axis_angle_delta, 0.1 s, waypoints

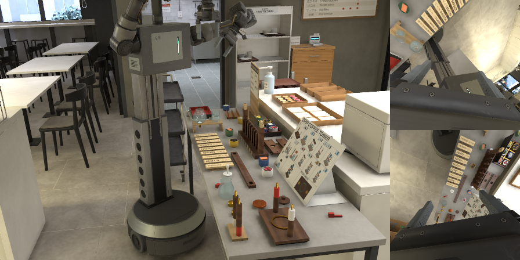R 456 29 675, 0 0 -100, 0 100 0, 110. L 308 258 562, -20 -56 -80, 20 -83 53, 110. Base. Camera 1849 -1227 855, -72 60 -35, 64 76 -3

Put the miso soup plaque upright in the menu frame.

right position: 0.1 -0.2 0.0; rotation: 0.93 -0.34 -0.11 0.1
left position: 0.0 -0.2 -0.1; rotation: -0.08 0.46 -0.89 0.3
base: 0.0 0.0 5.5
